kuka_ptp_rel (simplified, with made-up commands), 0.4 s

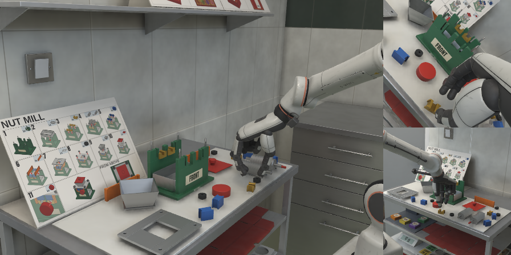R joints 15 -17 133 25 42 -77, 492 -23 78, 4 -7 -100, 90 43 1, 30, tips 21 40 177, 33 92 178, 9 92 178, -14 57 94, -30 55 84. Torso joints 408. Base. Camera -190 907 530, 69 -67 -27, -69 -72 2

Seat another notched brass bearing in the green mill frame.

PTP_REL {A1 0.11, A2 0.98, A3 1.04, A4 2.29, A5 -1.84, A6 -1.73}
GRIP(30.4)
